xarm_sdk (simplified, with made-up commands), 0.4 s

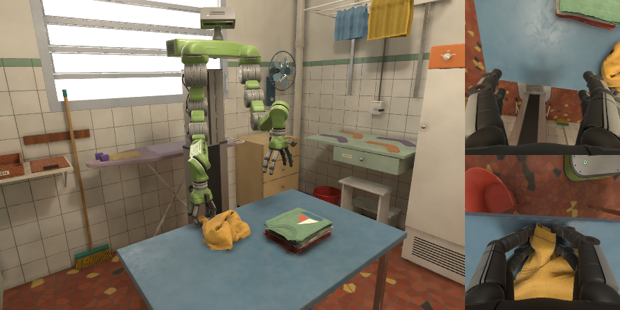R 387 -436 15, 0 0 -100, 5 100 0, 25, tips 18 -19 147, 18 22 146, -18 26 147, -18 -22 146. L 522 -92 199, 0 0 -100, 0 -100 0, 126, tips 18 74 147, 18 -74 147, -18 -74 147, -18 74 147. Base. Camera 1282 -1101 599, -70 67 -26, 69 72 -2
right.set_servo_cartesian([387.2, -436.2, 14.8, 179.8, 0.1, 176.9])
right.set_gripper_position(169)
right.move_thumb(18.4, -19.0, 146.6)
right.move_index(18.4, 22.0, 146.2)
right.move_middle(-18.4, 26.2, 146.7)
right.move_ring(-18.4, -22.1, 146.4)
left.set_servo_cartesian([521.8, -91.5, 199.3, -179.9, 0.1, 0.0])
left.set_gripper_position(850)
left.move_thumb(18.4, 74.0, 146.6)
left.move_index(18.4, -74.1, 146.5)
left.move_middle(-18.4, -74.1, 146.5)
left.move_ring(-18.4, 74.1, 146.5)
base.move(0.0, 0.0, 0.0)

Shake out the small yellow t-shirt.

right.set_servo_cartesian([386.5, -436.0, 13.3, 179.9, -0.1, 176.9])
right.set_gripper_position(81)
right.move_thumb(18.4, -11.0, 146.5)
right.move_index(18.4, 15.8, 146.2)
right.move_middle(-18.4, 19.1, 146.6)
right.move_ring(-18.4, -14.5, 146.5)
left.set_servo_cartesian([522.1, -91.9, 199.1, -179.9, 0.1, 0.0])
